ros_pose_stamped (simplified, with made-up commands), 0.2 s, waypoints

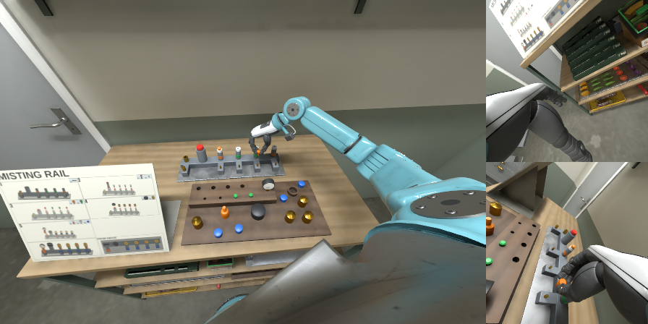R 514 -345 1000, 0 1 -100, 77 64 0, 7, tips 14 35 124, 25 57 125, 6 57 125. L 150 400 754, 0 0 -100, -100 0 0, 96, tips 15 12 123, 21 -106 124, 4 -106 125. Base. Head -30 46. Camera 115 -40 1438, 61 -35 -71, -50 -87 0
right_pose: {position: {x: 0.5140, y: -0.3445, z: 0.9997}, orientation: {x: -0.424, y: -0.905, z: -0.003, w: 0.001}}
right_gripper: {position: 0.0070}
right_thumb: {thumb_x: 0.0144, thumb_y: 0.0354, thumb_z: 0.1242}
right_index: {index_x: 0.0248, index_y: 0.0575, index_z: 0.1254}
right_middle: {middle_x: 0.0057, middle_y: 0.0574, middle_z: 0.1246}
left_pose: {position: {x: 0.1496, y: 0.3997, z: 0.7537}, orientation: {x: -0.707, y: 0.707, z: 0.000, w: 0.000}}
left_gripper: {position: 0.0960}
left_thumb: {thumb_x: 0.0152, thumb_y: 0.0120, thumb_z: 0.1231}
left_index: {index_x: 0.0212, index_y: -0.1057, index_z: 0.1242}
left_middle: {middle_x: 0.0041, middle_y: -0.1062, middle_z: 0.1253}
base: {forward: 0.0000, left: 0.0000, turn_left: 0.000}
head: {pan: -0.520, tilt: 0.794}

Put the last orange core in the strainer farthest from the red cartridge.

right_pose: {position: {x: 0.5287, y: -0.3997, z: 1.0039}, orientation: {x: -0.425, y: -0.905, z: -0.001, w: 0.000}}
right_gripper: {position: 0.0000}
right_thumb: {thumb_x: 0.0159, thumb_y: 0.0467, thumb_z: 0.1202}
right_index: {index_x: 0.0230, index_y: 0.0505, index_z: 0.1229}
right_middle: {middle_x: 0.0056, middle_y: 0.0534, middle_z: 0.1229}
